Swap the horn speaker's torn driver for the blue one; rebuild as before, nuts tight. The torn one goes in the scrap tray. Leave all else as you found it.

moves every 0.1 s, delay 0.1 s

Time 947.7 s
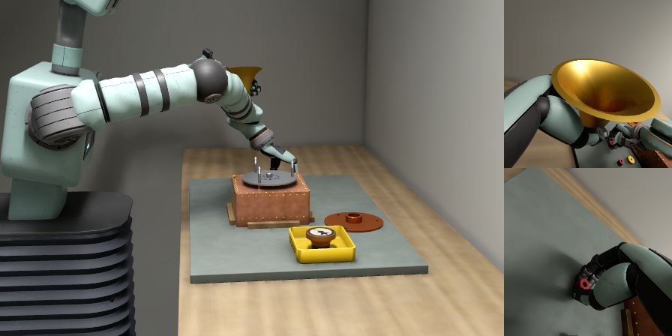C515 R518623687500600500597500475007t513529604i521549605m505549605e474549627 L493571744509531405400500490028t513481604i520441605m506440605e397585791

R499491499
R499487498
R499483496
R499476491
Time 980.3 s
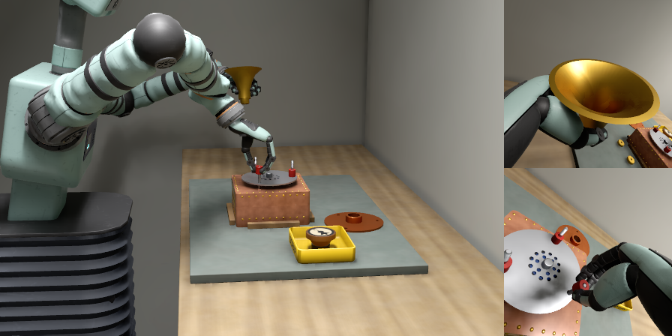C515 R502596627504600502597497475008t512528604i520548605m506548605e459523565 L493571744509531405400500490027t513481604i520442605m505440605e397585791

R499494499
hold
hold
hold
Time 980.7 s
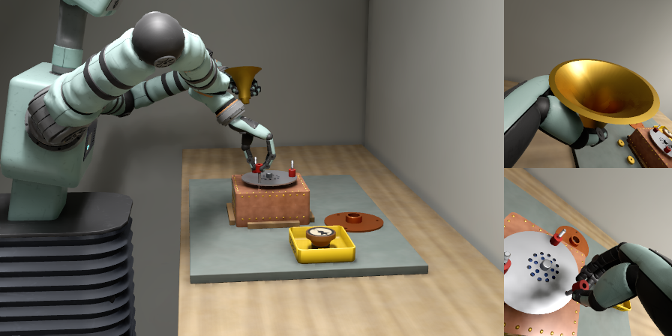C515 R502595627504600502597497475008t513528604i520548605m506548605e458523565 L493571744509531405400500490027t513481604i520442605m505440605e397585791

R498499500500500501500
R497499500
R497500500
R498500500499500500500
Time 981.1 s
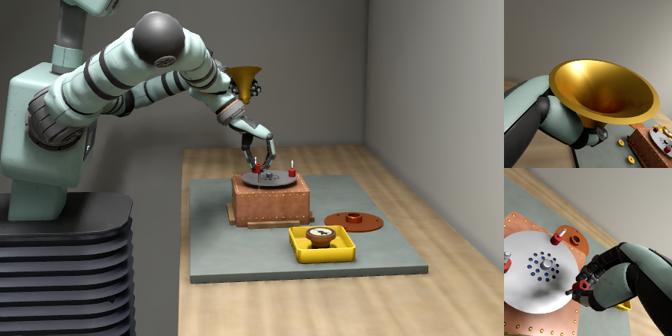C515 R502595627503600502597497475008t512528604i520548605m506548605e458523565 L493571744509531405400500490027t513481604i520442605m505440605e397585791

R498500499
R499500499500500500500
R499501499
R499501498
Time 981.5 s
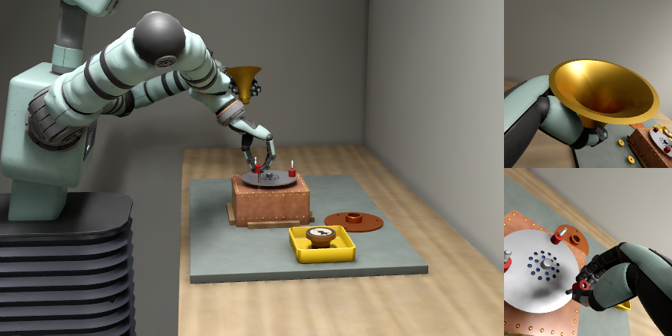C515 R502596627503600502597497475008t512528604i520548605m506548605e459523566 L493571744509531405400500490027t513481604i520442605m505440605e397585791

hold
R499500499
R499501499
R498501500
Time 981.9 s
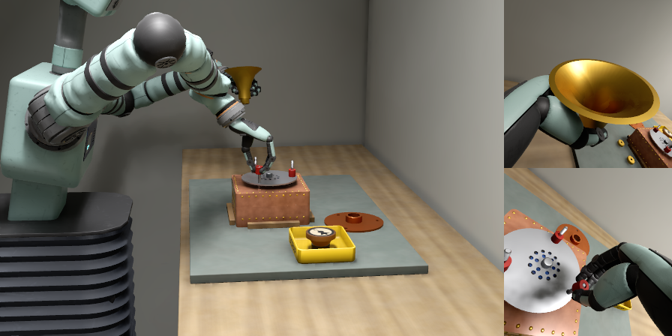C515 R502596627503600502597497475008t513528604i520548605m506548605e459523566 L493571744509531405400500490027t513481604i520442605m505440605e397585791

hold
hold
hold
R498504500
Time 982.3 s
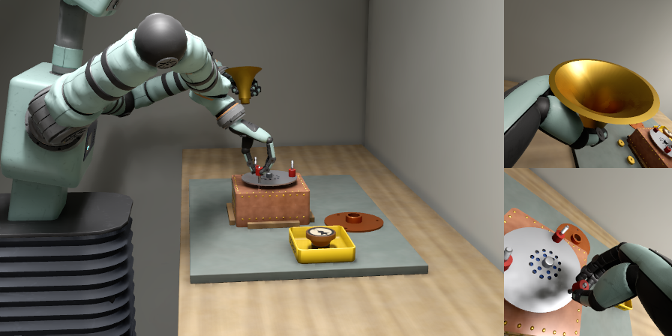C515 R502597627503600502597497475008t513528604i520548605m506548605e459523566 L493571744509531405400500490027t513481604i520442605m505440605e397585791

R498509500500500501500
R498509500499500501500
R499506500t502507499i499495499m500495498
R498503500t501502499i500498499m500498499
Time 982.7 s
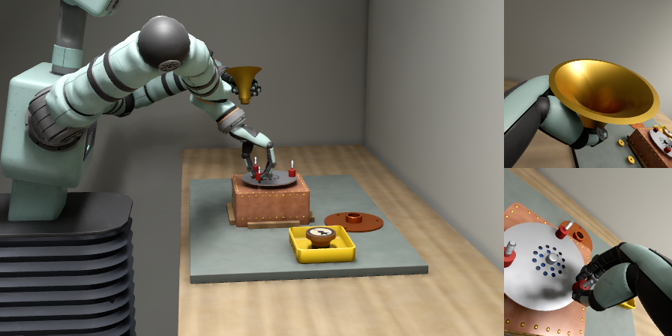C515 R502600627503600501597498475008t513528604i520548605m506548605e461525567 L493572744509531405400500490027t513481604i520442605m505440605e397585791

Rt500499500i500501500m500501500
Ri500501500m500501500
Rt500498500i500502500m500502500
Rt500497500i500502500m500502500
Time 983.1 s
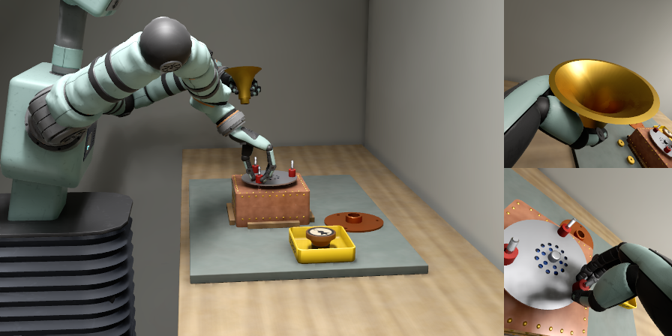C515 R502601627503600501597498475011t513527604i521550605m506550606e461525567 L493571744509531405400500490027t513481604i520442605m505440605e397585791

Rt500494500i500506500m500507500
Rt500494500i500509500m500510499
Ri499506500
Rm500504499
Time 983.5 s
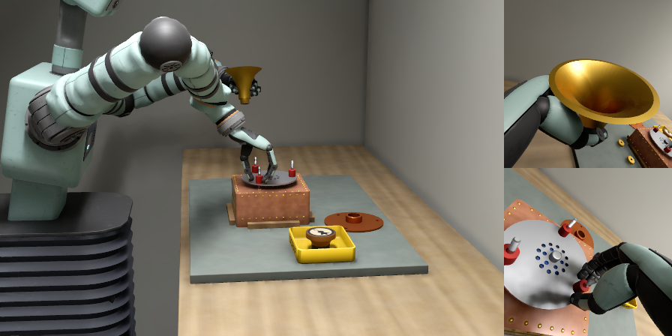C515 R502601627503600501597498475024t512521604i521557605m506558605e461525567 L493571744509531405400500490027t513481604i520442605m505440605e397585791

Rm499500500
R499497499m500499500
R499491499
R499484499
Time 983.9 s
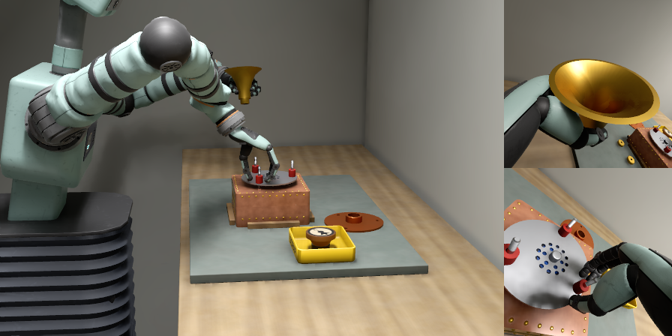C515 R502600627502600501597498475027t512520604i520559605m505560605e461524567 L493571744509531405400500490027t513481604i520442605m505440605e397585791

R499480499
R500480498t500497500i500504500m500503500
R505480498t500491500i500509500m500509500
R512482498500501500500t500491500i500509500
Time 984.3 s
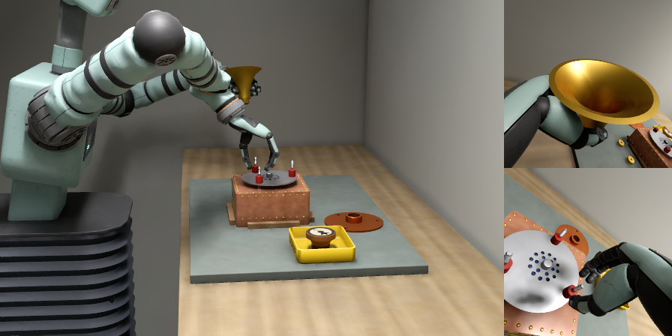C515 R503593627503600501597498475030t512518604i520561605m506561605e458521566 L493571744509531405400500490027t513481604i520442605m505440605e397585791

R525486497500502500500
R537491496500503500500
R547497495500503500500
R554503495500504500500
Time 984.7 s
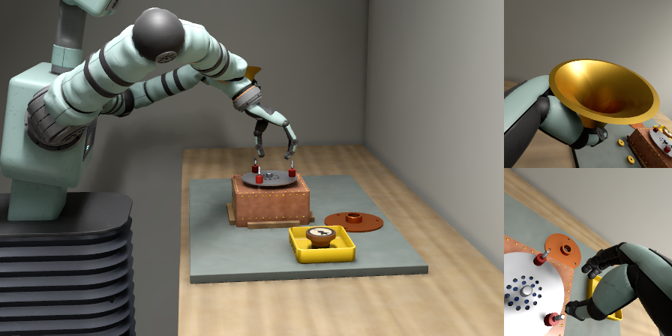C515 R516588627502600501596498472045t512511604i520568605m506568605e461523569 L493571744509531405400500490027t513481604i520442605m505440605e397585791

R555510494500504500500
R554517494500504500500
R549526495500504499500
R542533495500504499500
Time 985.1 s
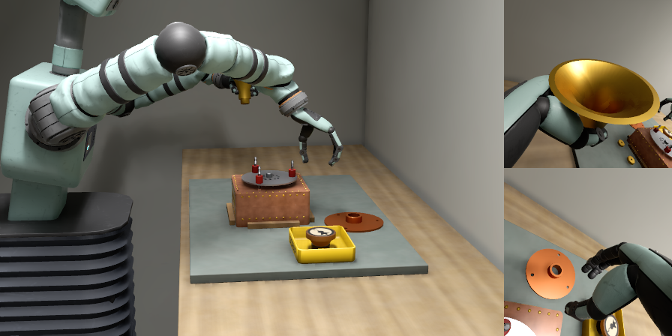C515 R540594625500600500594500466045t512510604i520568605m506568605e471532579 L493572744509531405400500490027t513481604i520442605m505440605e397585791

R531537496500504499500
R519538497500503499500
R509532498500502499500
R503524499
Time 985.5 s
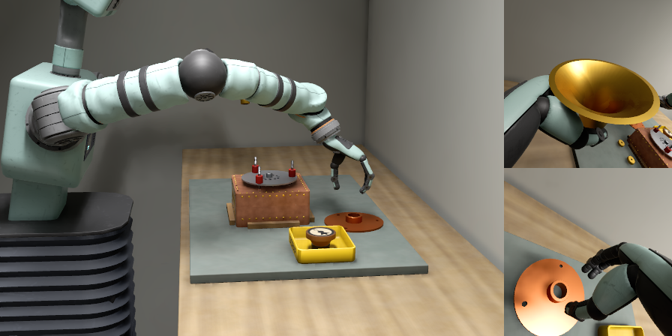C515 R553610624499600500592501461045t512510604i520568605m506568605e476544586 L493572744509531405400500490027t513481604i520442605m505440605e396585791

R500512499500501499500
R499503499
hold
hold
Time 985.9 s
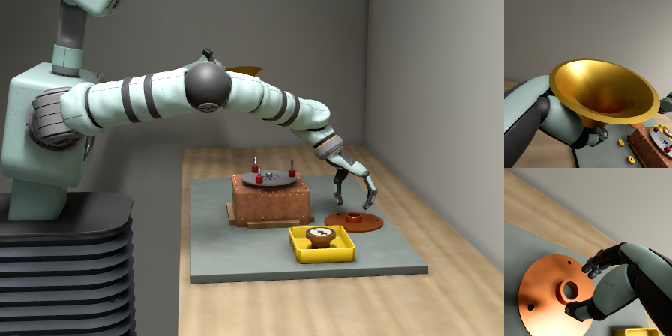C515 R553615624500600500592500460045t512510604i520568605m506568605e477546587 L493571744509531405400500490027t513481604i520442605m505440605e396585791

R499505499
R499512499
R499513498
R499510498
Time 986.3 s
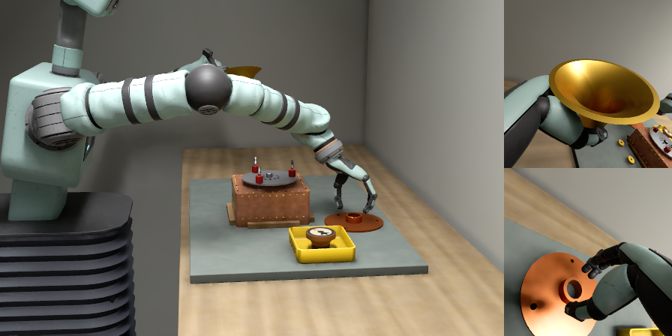C515 R553619624500600500592500460045t512510604i520568605m506568605e478549587 L493572744509531405400500490027t513481604i520442605m505440605e397585791

R498508499
R498506499t500503500i500497500m500498500
Rt500506500i500495500m500495500
hold
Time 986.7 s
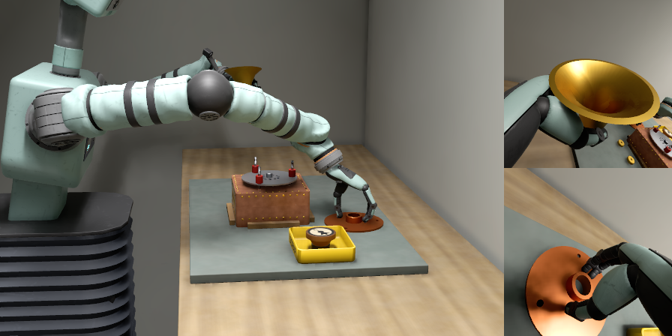C515 R553623624500600500592500460043t512512604i520567605m506568605e478551588 L493571744509531405400500490027t513481604i520442605m505440605e397585791

Rt500505500i500495500m500495500
Rt500504500i500495500m500495500
Ri500495500m500495500
Rt500504500i500501500m500498500
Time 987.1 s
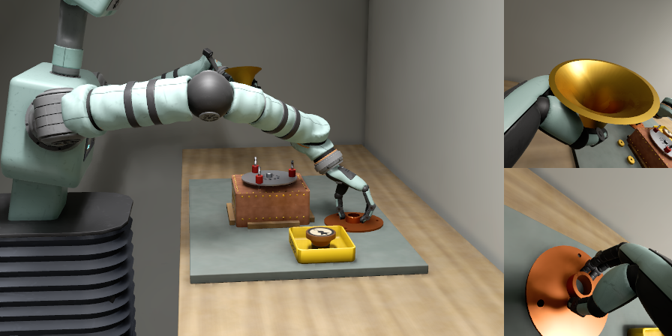C515 R553623624500600500592500460032t512517604i520561605m506561605e478551588 L493571744509531405400500490027t513481604i520442605m505440605e397585791

Rt501506499i500498499m500498499
Rt501513497i499494498m499495498
Rt502518495i499490498m499492497
hold
Rt502517495i499489498m500491497
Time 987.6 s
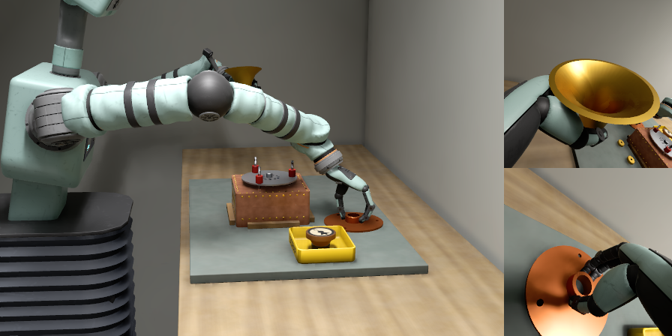C515 R553623624500600500592500460029t513520604i520561605m505561605e478551588 L493572744509531405400500490027t513481604i520442605m505440605e397585791

Rm500491498
hold
Ri499490498
hold
R499495499
R499490499
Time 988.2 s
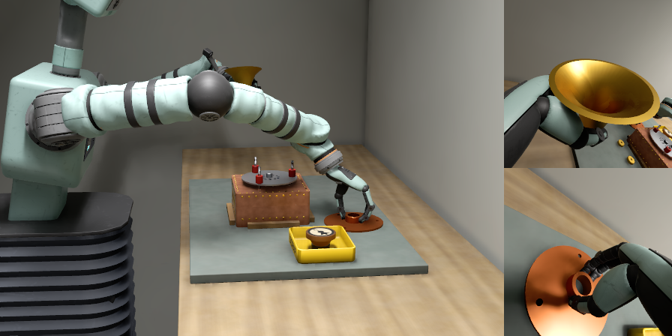C515 R553623624500600500592500460029t513519604i520561605m505560605e478550588 L493571744509531405400500490027t513481604i520442605m505440605e397585791

R498485499
R498480499
R497470500
R494461500
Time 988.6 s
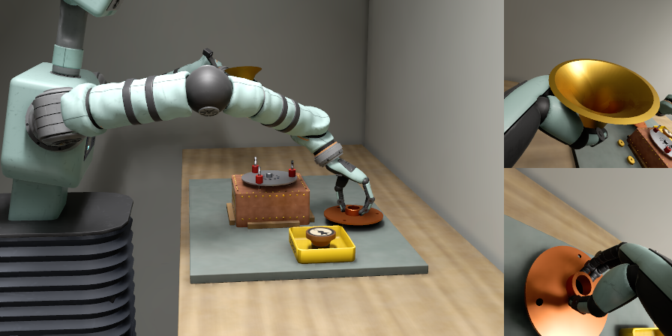C515 R553616624500600500592500460029t513519604i520561605m505560605e477545587 L493571744509531405400500490027t513481604i520442605m505440605e396585791

R488453502500499500500
R481449505
R470452509500499500500
R460458513t500517496
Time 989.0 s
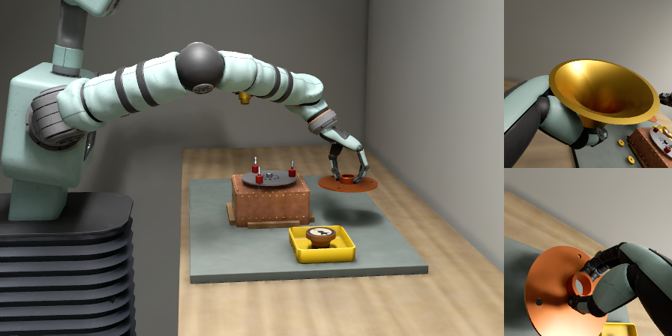C515 R547596626500600500592500461029t513519604i520561605m505560605e471531583 L493571744509531405400500490027t513481604i520442605m505440605e396585791

R452468515500499501500
R448479517500499501500
R447489517
R449497516500499501500
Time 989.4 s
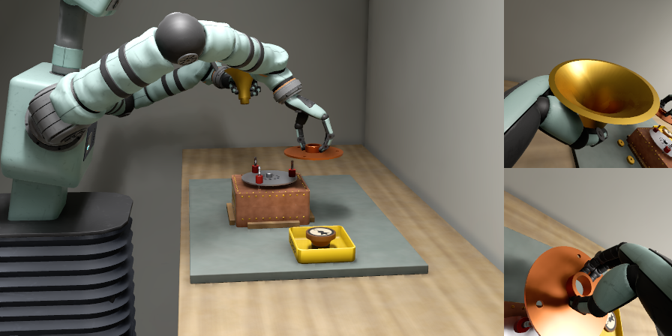C515 R526584633501600500593499462029t512519604i520560605m505560605e464520579 L493571744509531405400500490027t513481604i520442605m505440605e397585791

R457504513
R467508510
R479513506
R488515503t502518495
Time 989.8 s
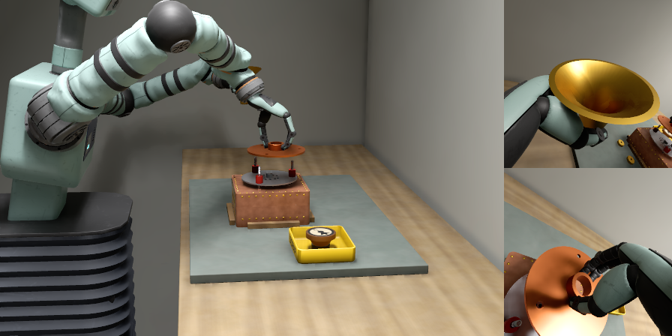C515 R509587638501600500593499463029t512519604i520560605m505560605e463518580 L493571744509531405400500490027t513481604i520442605m505440605e397585791

R494509501
hold
hold
R499498498
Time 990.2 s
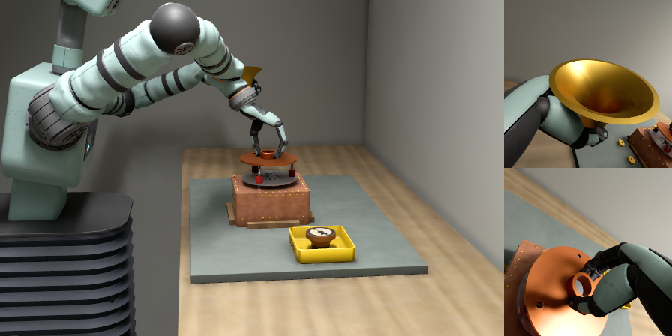C515 R507590639500600500593500463029t512519604i520560605m505560605e464519581 L493571744509531405400500490027t513481604i520442605m505440605e397585791

hold
hold
hold
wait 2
R500498498501500499500
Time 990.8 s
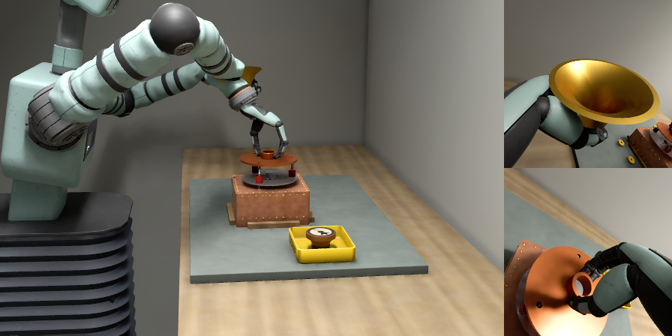C515 R507591639500600500593500463029t512519604i520560605m505560605e464519581 L493571744509531405400500490027t513481604i520442605m505440605e397585791

R500499498502501498500
R499500499
R499501499
R499502499
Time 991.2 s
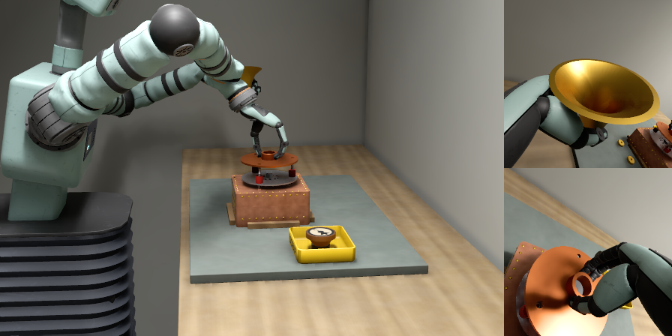C515 R508591639502600501593499462029t512519604i520560605m505560605e464520580 L493571744509531405400500490027t513481604i520442605m505440605e397585791

R499502499t503518495
R499502499
R499502498
hold
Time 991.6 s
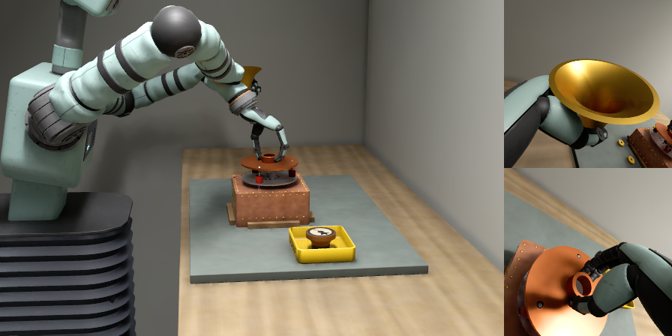C515 R508593639501600501593499462029t512519604i520560605m505560605e465521580 L493571744509531405400500490027t513481604i520442605m505440605e397585791

hold
hold
R498500500
R498502500
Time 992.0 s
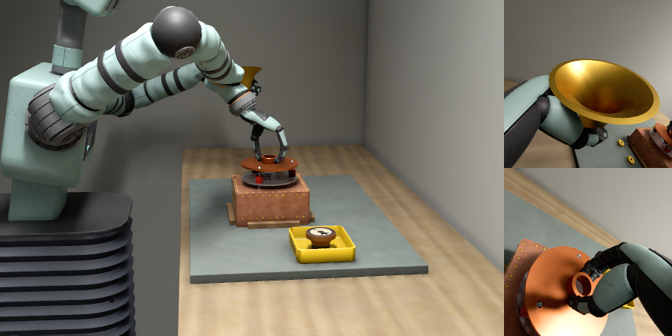C515 R508593639501600501593499462029t512519604i520560605m505560605e465521580 L493571744509531405400500490027t513481604i520442605m505440605e397585791

R498503499
R498503499
R499503499
R499503499
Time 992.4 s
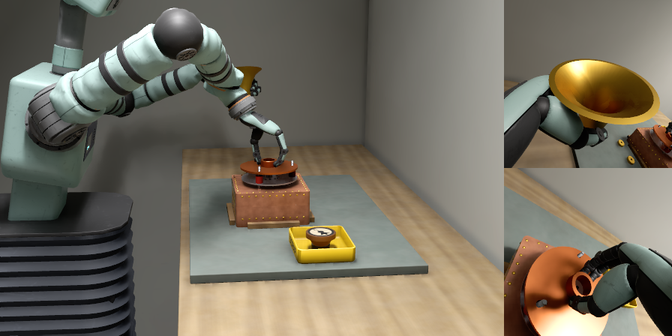C515 R508596639501600501593499462029t512519604i520560605m505560605e465522581 L493571744509531405400500490027t513481604i520442605m505440605e397585791

R498502499500500501500
hold
R499501499500500500500
hold
